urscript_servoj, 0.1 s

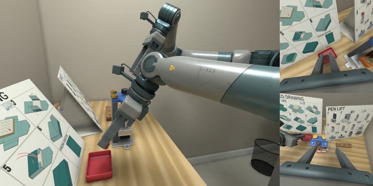R joints 89 49 -60 107 -111 102 56, 689 -316 283, 52 -5 -86, -10 -100 0, 80. L joints 86 1 -83 63 61 -68 -138, 824 -123 107, 51 -21 -84, -39 -92 -1, 22. Torso joints 621. Base. Camera 836 242 358, -29 -92 -28, -96 29 4
servoj([1.5507, 0.8473, -1.0508, 1.8701, -1.9362, 1.7852, 0.9740]) # right
rq_move(96) # right
servoj([1.4928, 0.0123, -1.4503, 1.0957, 1.0577, -1.1935, -2.4041]) # left
rq_move(211) # left
set_torso([0.621])
set_base([0.000, 0.000, 0.0000])

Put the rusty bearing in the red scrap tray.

servoj([1.5897, 0.9106, -1.0588, 1.9051, -1.8805, 1.7947, 0.9860]) # right
rq_move(91) # right
servoj([1.4643, 0.0119, -1.4412, 1.0937, 1.0293, -1.1855, -2.4031]) # left
rq_move(255) # left
set_torso([0.620])
set_base([0.000, 0.000, 0.0001])
